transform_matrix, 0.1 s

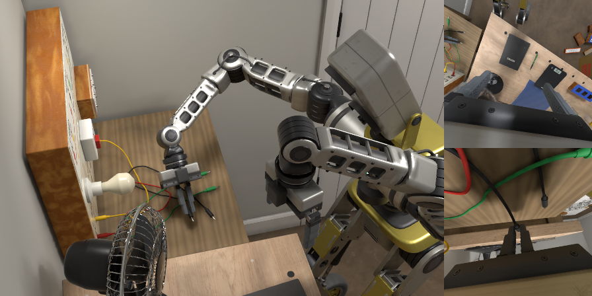R 458 -260 57, 13 74 -66, -99 13 -5, 10. L 437 162 472, 0 0 -100, 0 100 0, 110. Base. Camera 870 705 1367, -33 -61 -72, -87 50 -2
right matrix: -0.049 -0.990 0.134 0.458 -0.656 0.133 0.743 -0.260 -0.753 -0.052 -0.656 0.057; gripper: 0.010
left matrix: -1.000 -0.002 0.001 0.437 -0.002 1.000 -0.001 0.162 -0.001 -0.001 -1.000 0.472; gripper: 0.110
base: 0.000 0.000 0.000

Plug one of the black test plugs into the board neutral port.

right matrix: -0.128 -0.953 0.276 0.461 -0.645 0.291 0.706 -0.290 -0.753 -0.088 -0.652 0.072; gripper: 0.000
